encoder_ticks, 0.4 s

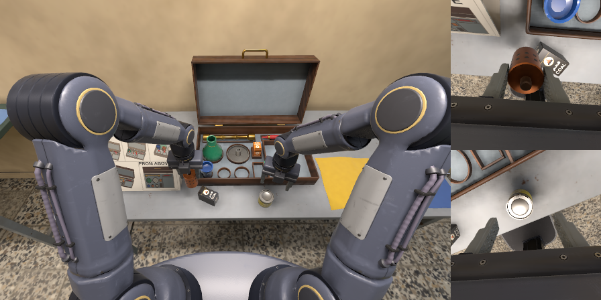R joints -12 34 -10 115 -25 36 45, 412 -182 143, 0 0 -100, -33 -94 0, 80. L joints -26 39 -18 107 -13 39 22, 440 130 158, 0 0 -100, 0 -100 0, 47. Torso joints 593. Base. Head 0 52. Camera 49 0 800, 62 0 -79, 0 -100 0
1911,2437,1939,3353,1758,2455,2557,80,1756,2493,1844,3270,1896,2497,2299,47,593,0,0,2048,2048,2635

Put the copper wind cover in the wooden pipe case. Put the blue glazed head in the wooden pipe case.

1910,2437,1939,3352,1758,2455,2558,80,1751,2509,1849,3247,1902,2507,2305,44,593,0,0,2048,2048,2636
